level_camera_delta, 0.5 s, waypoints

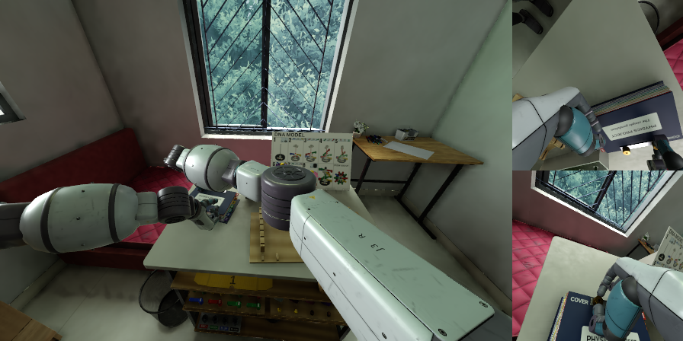R -233 519 669, 1 100 1, 54 -1 84, 8, tips 24 38 132, 27 77 136, 9 56 79. L -168 496 522, 25 25 94, -19 -94 30, 0, tips 22 -43 153, 24 -72 155, 9 -54 93. Base. Head 0 32. Camera 572, 0 53 85, 100 0 0

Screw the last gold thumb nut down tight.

R500502505499404500502t500499501i500503500m500498511 L499508500500500500508t500500500i498483503m500500500 B500500500 E500501
